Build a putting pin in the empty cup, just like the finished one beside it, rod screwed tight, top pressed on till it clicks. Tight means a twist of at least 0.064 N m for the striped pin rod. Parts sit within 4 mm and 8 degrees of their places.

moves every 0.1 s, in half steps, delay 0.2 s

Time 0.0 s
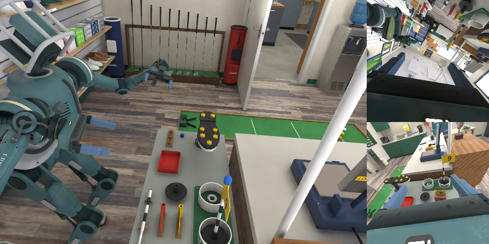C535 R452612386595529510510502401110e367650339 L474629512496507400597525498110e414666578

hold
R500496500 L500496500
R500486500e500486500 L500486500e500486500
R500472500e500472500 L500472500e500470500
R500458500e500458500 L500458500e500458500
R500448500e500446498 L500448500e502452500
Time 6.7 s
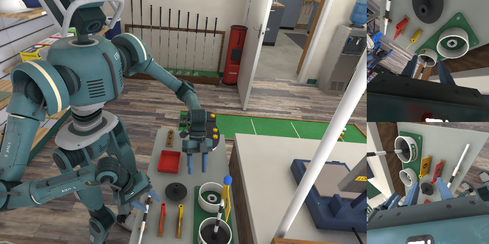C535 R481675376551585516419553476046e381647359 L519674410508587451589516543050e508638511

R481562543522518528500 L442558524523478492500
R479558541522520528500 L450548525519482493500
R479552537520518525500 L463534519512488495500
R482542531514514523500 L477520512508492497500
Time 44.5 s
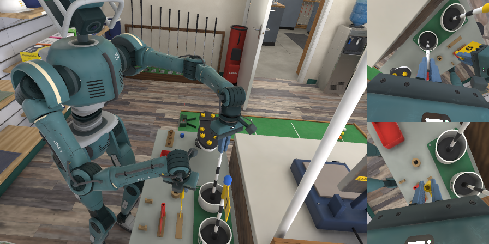C535 R507673391512593535595500468016e431647377 L541641409500600500415500447016e515593480

hold
hold
L500498500
L500484500
L498468504500500500514
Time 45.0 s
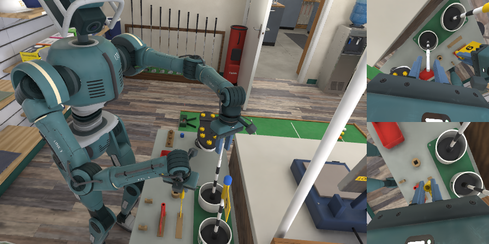C535 R507673391512593535595500468016e431647377 L541640409500600500415500447030e515592479

L491458513500496498500
L484460529500492498500
L472480550500484496500e526508566
Re500500500 L463506570500480494500e530522586
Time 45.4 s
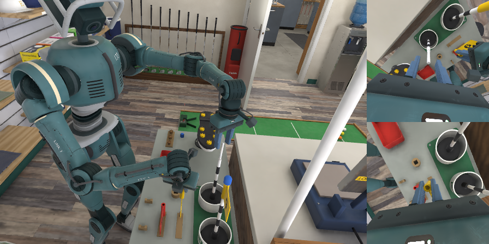C535 R507673391512593536595500468016e431647377 L540633412501600500416501445044e516589483

L456528583500476494500
L452540591498474494500
R500500500 L451548595498472496500
R502496500 L455550595500472496500
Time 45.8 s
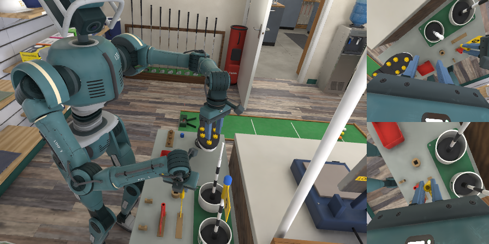C535 R507673391512593536595500468016e431647377 L530638431507600500428505431044e522594502

R508480503e507486490 L457552595500472494500
R514462507e515470479 L459554595500472494500
R523436512e526450468 L463556596498474494500
R531416514e537432462 L465556596498474494500
